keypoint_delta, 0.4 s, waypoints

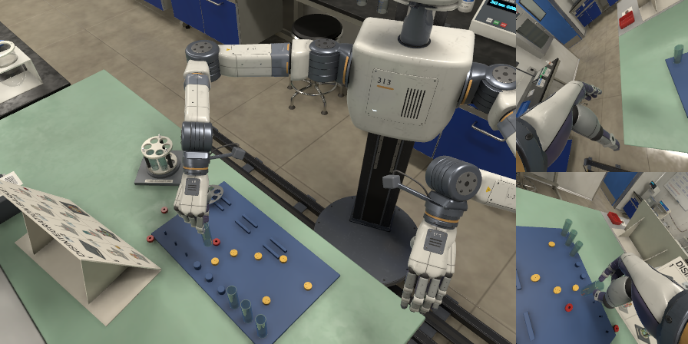R -183 853 607, -1 100 -5, -15 -6 -99, 9, tips 15 30 124, 15 64 125, 6 45 62, -10 42 56, -22 42 51. L 265 778 407, 0 100 0, 37 0 93, 96, tips 15 12 123, 21 -106 124, 4 -106 125, -13 -107 122, -28 -104 102. Base. Camera 1008, -4 74 67, 100 6 0

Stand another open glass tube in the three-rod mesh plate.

R429468628500499491506500509t501511497i502489497m500499501r500500500l500500500 L500500500 B500500500
